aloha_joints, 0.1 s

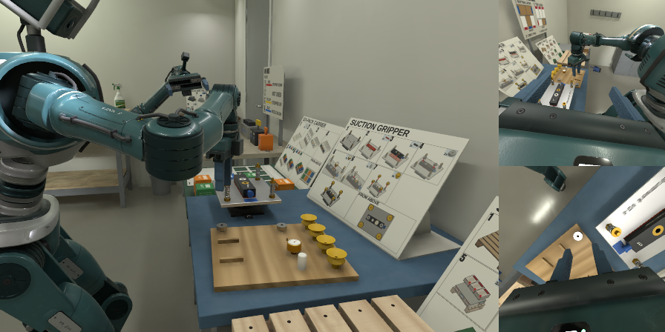R joints 70 57 -65 116 -95 101 -80, 402 -242 135, -2 2 -100, 70 72 0, 38. L joints 51 38 -19 98 -55 85 -53, 434 126 350, -15 -96 -22, -97 18 -14, 110. Torso joints 404. Base. Camera 107 -963 386, 44 86 -26, 89 -45 1
[0.896, 0.666, -0.326, 1.712, -0.953, 1.491, -0.920, 1.00, 1.222, 0.993, -1.139, 2.024, -1.652, 1.770, -1.388, 0.34, 0.404, 0.000, 0.000, 0.000]

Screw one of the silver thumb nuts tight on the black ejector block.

[0.898, 0.666, -0.326, 1.710, -0.953, 1.492, -0.919, 1.00, 1.145, 1.035, -1.175, 2.059, -1.737, 1.695, -1.471, 0.34, 0.404, 0.000, 0.000, 0.000]
